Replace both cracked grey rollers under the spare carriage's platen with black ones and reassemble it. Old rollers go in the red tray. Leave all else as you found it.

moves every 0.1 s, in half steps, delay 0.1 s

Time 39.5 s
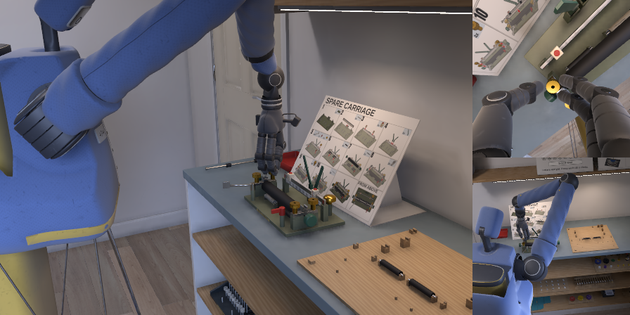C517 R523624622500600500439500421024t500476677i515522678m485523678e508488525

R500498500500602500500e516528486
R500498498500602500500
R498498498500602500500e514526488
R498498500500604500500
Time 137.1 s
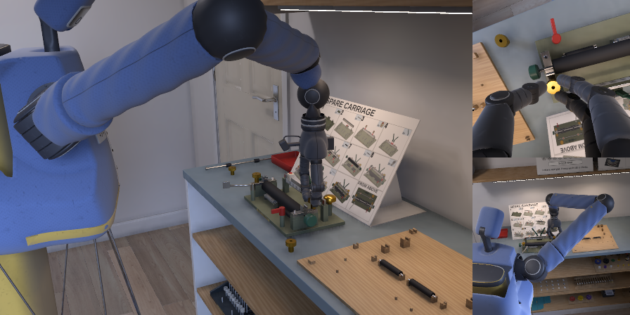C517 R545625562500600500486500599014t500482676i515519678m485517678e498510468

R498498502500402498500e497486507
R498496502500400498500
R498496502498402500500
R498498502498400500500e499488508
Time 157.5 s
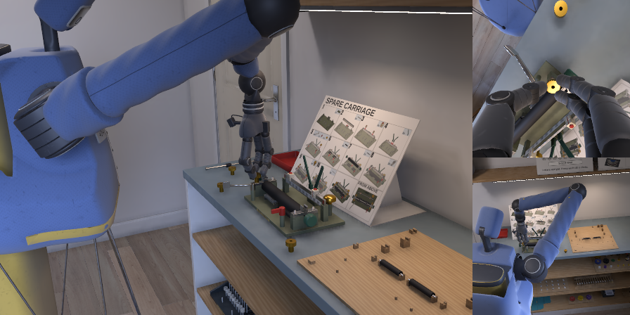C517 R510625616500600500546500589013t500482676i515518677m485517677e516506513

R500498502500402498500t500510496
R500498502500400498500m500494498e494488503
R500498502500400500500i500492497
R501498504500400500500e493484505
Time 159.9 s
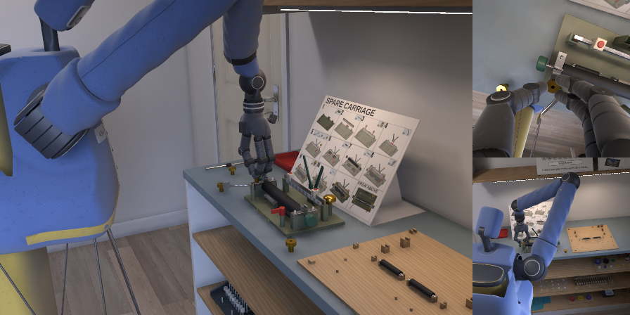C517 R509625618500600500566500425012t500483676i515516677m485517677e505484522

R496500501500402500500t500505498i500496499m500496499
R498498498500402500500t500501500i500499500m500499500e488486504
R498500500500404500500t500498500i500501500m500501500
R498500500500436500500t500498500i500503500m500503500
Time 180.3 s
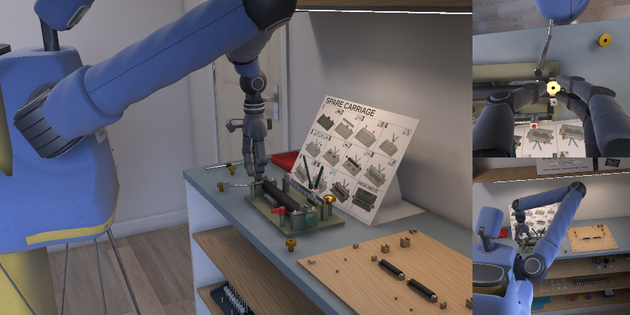C517 R510626616500600500458500591014t500482676i515518678m485518677e514501514

R500498502500400498500e494488503
R499498504500402498500
R499498504500400498500e491482509
R499498504500400498500
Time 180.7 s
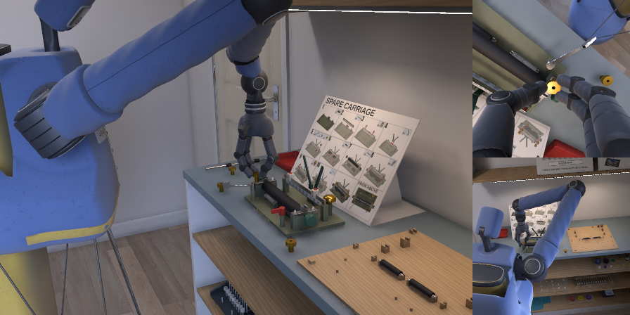C517 R511626617500600500413500549014t500482676i515518678m485518677e513499515

R497498505500402498500e493484507
R496498503500402500500
R496498503500402500500e493484505
R496498503500400498500
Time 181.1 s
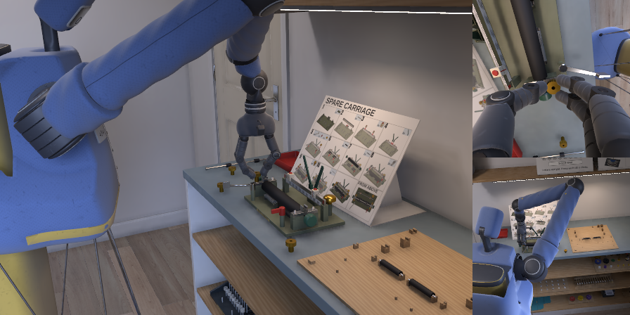C517 R511626617500600500404500472014t500482676i515518677m485518677e511494517

R496496503500398498500
R494498503500398498500e491486505
R494498503500398500500
R494498501500398500500e489482506
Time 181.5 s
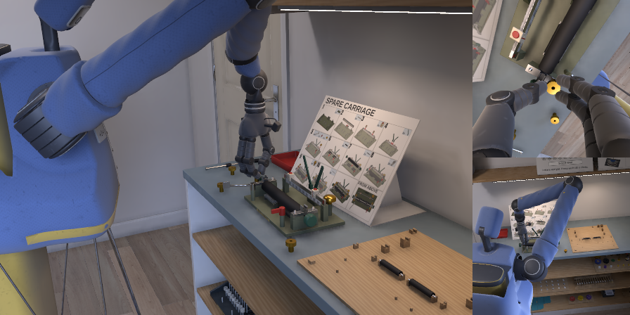C517 R511626618500600500440500420014t500482676i515518677m485518677e510492519

R496498501500396500500
R496498501500396498500
R496498501500396498500e491484505
R496498501500400500500
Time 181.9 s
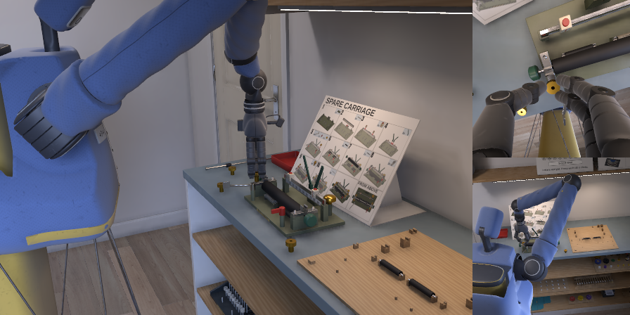C517 R510625618500600500511500401014t500481676i515517677m485518677e507488520

R496498501500402500500e489482506
R496498499500400500500
R496496499500400498500
R498498498500402498500t500504498i500498499m500497499e490484503
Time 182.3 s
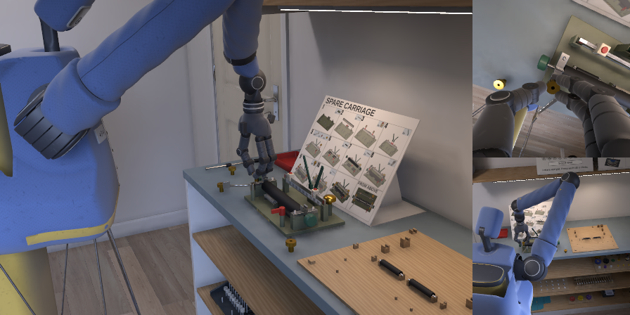C517 R509625617500600500574500433014t500481676i515517677m485517677e505483522

R498498498500400500500t500501500i500499500m500499500
R498498498500402500500t500499500i500501500m500501500e488482504
R498498500500426500500t500498500i500502500m500503500
R498498500500464500500t500497500i500503500m500504500
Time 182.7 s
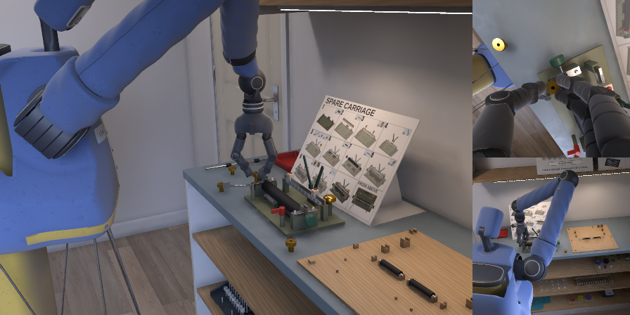C517 R509625617500600500600500504016t500479677i515518678m485518677e502479524

R498498500500490500500
hold
Rt500499500i500502500
R497496505500526500500t500499500m500501501
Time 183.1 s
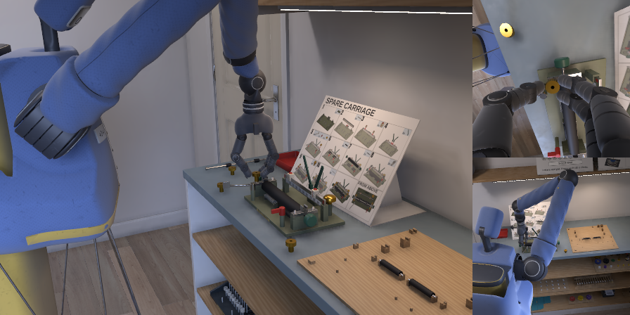C517 R509625617500600500599500513021t500477677i515521678m485521677e502479524

R497494505500566500500t500499500
R499494504500592500500m500501501e511516490
R499496504500600500500i500501500m500501500
R499494504500600500500
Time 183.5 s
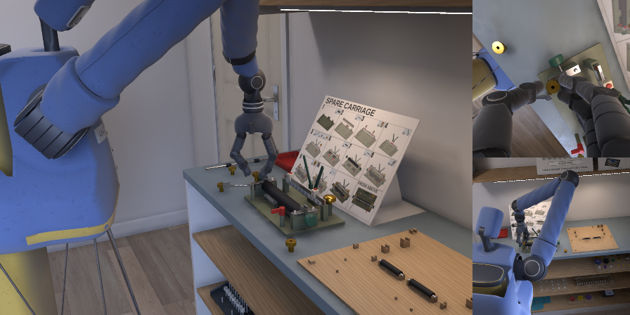C517 R509625617500600500597500474024t500476677i515522678m485522678e503481523

R499496504500602500500e512520488
R499496504500602500500
R498498502500600500500
R500498502500600500500e515522490
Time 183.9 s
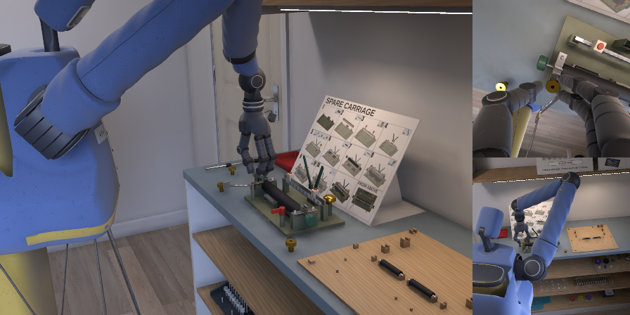C517 R509624618500600500547500412025t500476677i515523678m485523678e506486520

R502498502500600500500
R500498502500602502500e513522490
R500500502500600502500
R500498502500600500500e511518492
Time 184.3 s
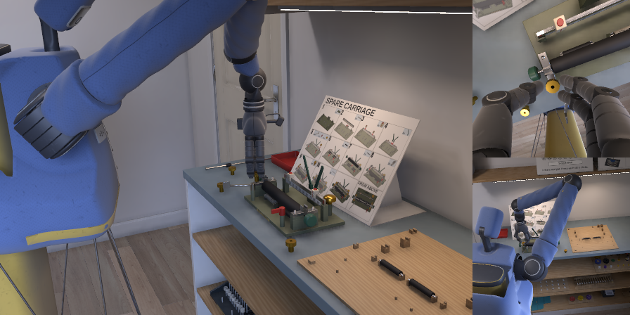C517 R510625618500600500485500401025t500476677i515523678m485523678e508489519

R500498500498600500500
R500498500498600500500
R498498500500602500500e510522488
R498498498500602500500
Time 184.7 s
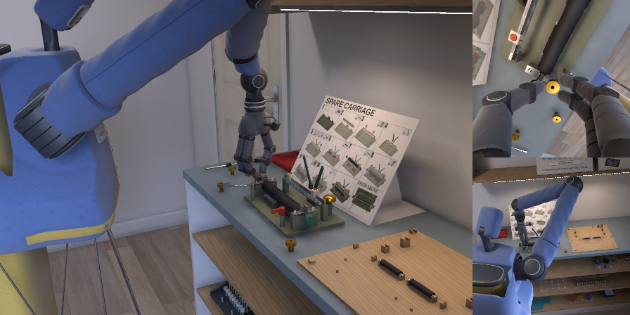C517 R511624617500600500418500443025t500476677i515523678m485523678e510493517

R498498498500600500500e508518489
R498498500500600500500
R498498498500602500500e509518491
R498498498500602502500
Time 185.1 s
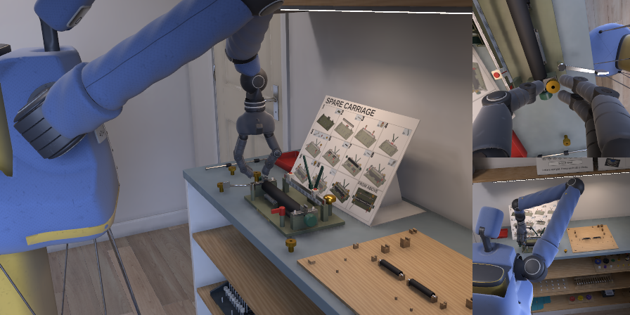C517 R511624617500600500401500512025t500476677i515523678m485523678e512497515

R496498501500600502500e509520491
R496498501500600500500
R496498499498602500500e507516493
R496500501500602500500
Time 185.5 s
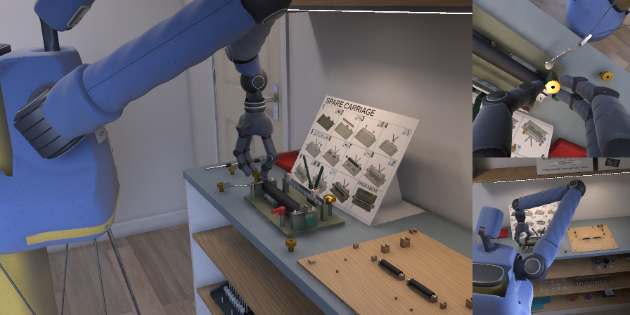C517 R510625616500600500427500569025t500476677i515523678m485523678e513499514

R496500501500600500500e509520493
R496502501500600502500t500505500i500496500m500495500
R494502501500602502500e509520495
R494502503500598500500t500505500i500496500
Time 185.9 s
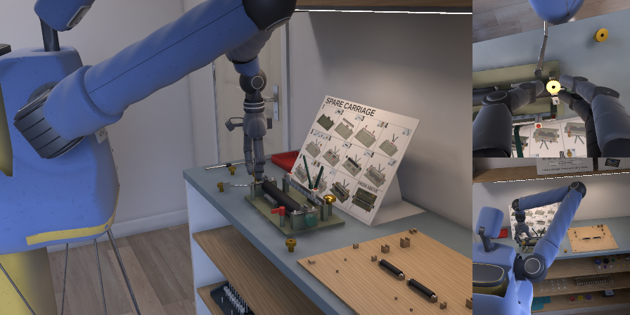C517 R510625616500600500492500600023t500477677i515522678m485522678e515503513

R496500503500568500500t500501500i500499500m500499500
R496500501500530500500t500502499i500499500m500498499
Rt500505498i500497499m500496499
R498498502m500497499
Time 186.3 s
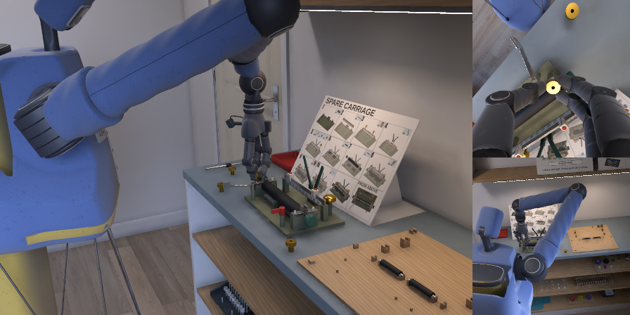C517 R510626616500600500540500592016t500481676i515520678m485519678e516506513

R498498502500496500500i500496499m500496499
R498498502500466500500t500505499e496496499
R500498502500428500500
R500498502500406498500t500505498i500496499e494488501
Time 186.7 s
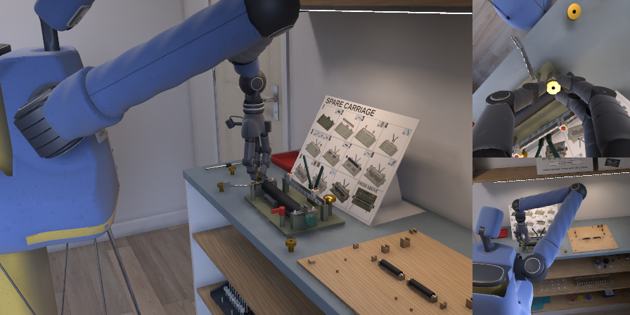C517 R510626616500600500525500597014t500481676i515519678m485518678e516505513

R500498502500400498500t500506498m500496499
R498498502500400498500t500507497i500495498e492484503
R498498502500400500500
R498498502498400500500
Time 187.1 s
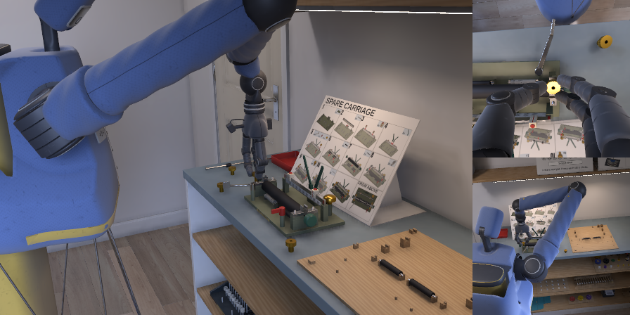C517 R510626616500600500463500593014t500482676i515519678m485517678e515502514

R499498504498398498500m500495498e495488507
R499498504500398498500
R496496503500398500500e492484503
R498498502500400500500
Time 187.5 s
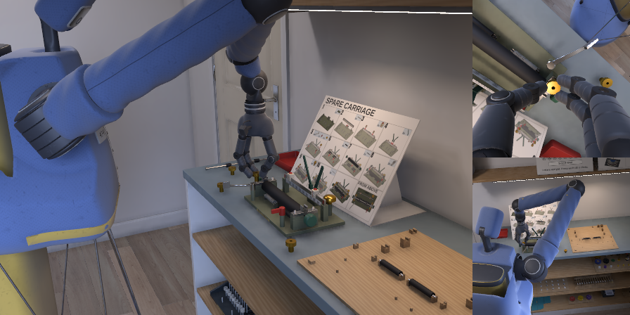C517 R511626617500600500410500545014t500482676i515519677m485517678e513499515

R497498505500398498500e493482507
R496498503500400498500
R496496503500398498500e491484505
R496498503500400500500
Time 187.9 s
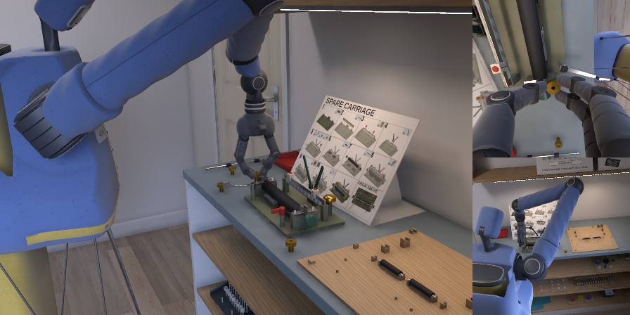C517 R511626617500600500406500465014t500482676i515518677m485517677e511494517

R496498503500400500500e491484505
R496498503500398500500
R494496501500398498500
R496498501500398498500e491484505
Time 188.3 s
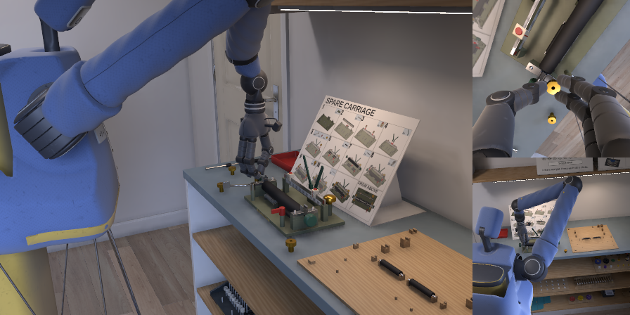C517 R510626618500600500453500411014t500482676i515518677m485517677e509491519

R496498501500400498500
R494498503500400500500e491482505
R496498501500400500500
R496496501500398500500
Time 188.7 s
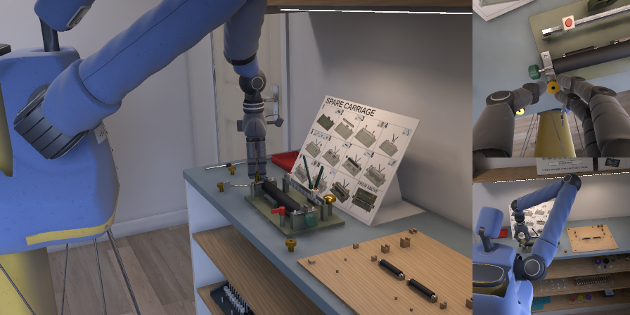C517 R510626618500600500515500401013t500482676i515518677m485517677e507487521

R496498501500398498500e489484506
R496498501500400498500
R496496501500398500500e487482506
R496498499500398500500
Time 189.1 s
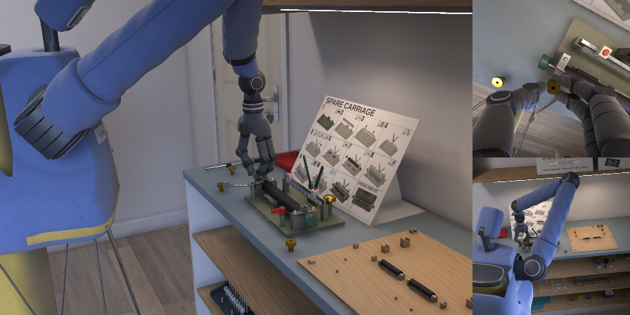C517 R509626617500600500583500444013t500482676i515519677m485517677e504482523

R498498498500400500500e490484503
R498496498500406500500
R498496502500438500500
hold
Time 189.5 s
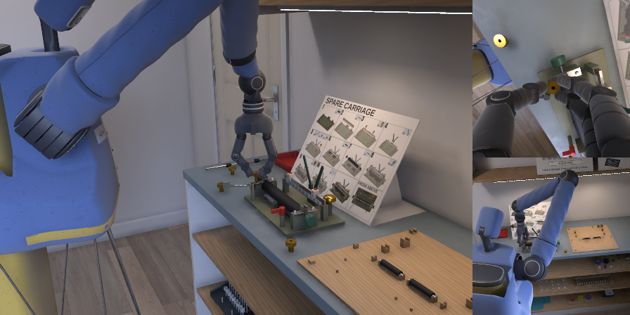C517 R509625617500600500600500509013t500482676i515519677m485517677e502479524

hold
R496498501
hold
R498494500t500505498i500496499m500497499
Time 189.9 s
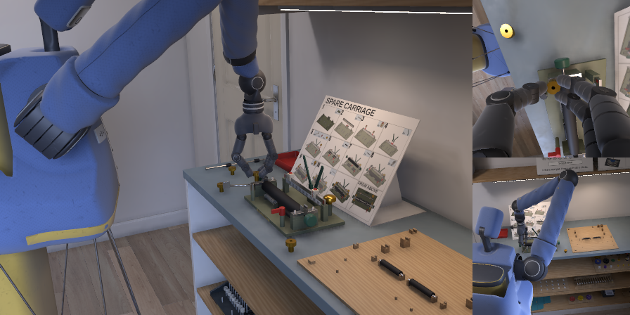C517 R509625617500600500599500513013t500482676i515519677m485517677e502479524

R498492500i500497499m500498499
R498490502t500504499
R496490503
hold
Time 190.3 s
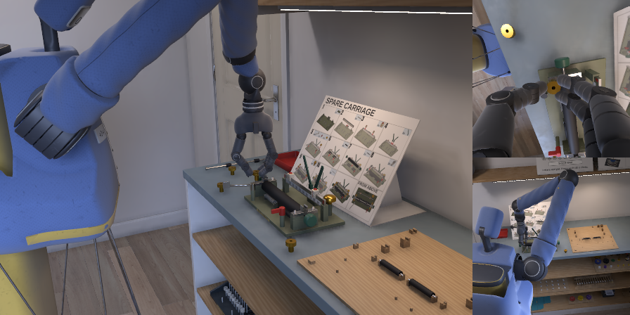C517 R509625617500600500599500513014t500482676i515519677m485518677e501479524

Rm500498500
hold
hold
R495482505t500503499m500497499
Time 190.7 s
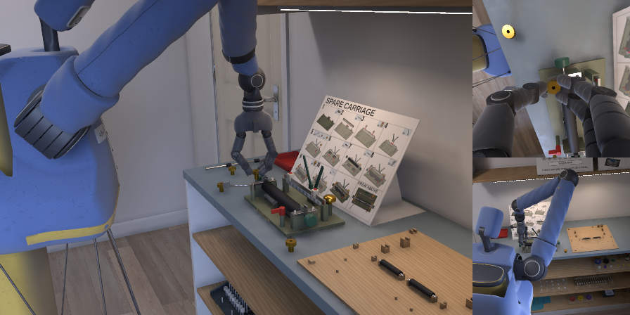C517 R509624617500600500599500513014t500482676i515519677m485518678e501479524

R490470512500504500500e488484502
R480474529500514500500i500497500e492486517
R468488545500524500500
R458496561500534500500
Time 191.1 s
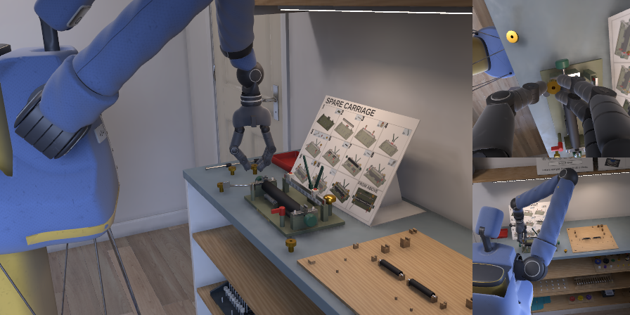C517 R506620620500600500600500506014t500482676i515519678m485518678e500476528

R453498567500538500500
R448498570500538500500
R448496570500538500500e506506566
R448496570500540500500e504506566
